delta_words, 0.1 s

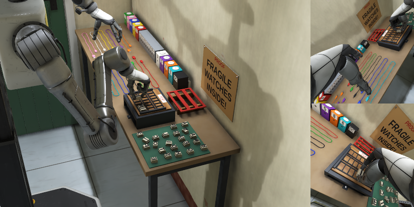R -72 944 1474, -7 100 -3, 94 7 34, 10, tips 16 32 134, 16 68 135, 7 49 68, -11 47 60. L -235 810 1774, 0 100 0, -100 0 8, 104, tips 9 10 133, 25 -112 135, 6 -113 135, -11 -113 131. Base. Camera 1048, 0 56 83, 100 0 0

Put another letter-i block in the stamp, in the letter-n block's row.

R left 1 down 10 tipaway 0 close 10t500508498i501492498m500500500r500499500 L right 0 tipaway 0 B500500500
